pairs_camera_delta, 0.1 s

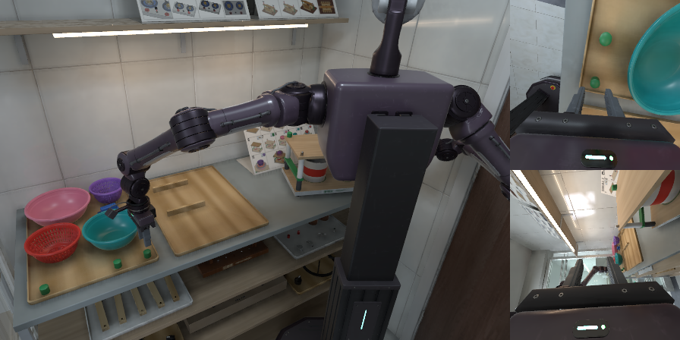R 497 -106 1285, -97 -16 19, -4 87 50, 44. L -363 226 1122, -2 88 48, -62 -39 68, 37. Base. Camera 823, 2 -88 -48

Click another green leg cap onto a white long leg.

R: position x=+0 y=+0 z=+0 rotation rx=+0.0 ry=+0.0 rz=+0.0 | L: position x=+0 y=+20 z=+10 rotation rx=-0.4 ry=-0.7 rz=+0.2
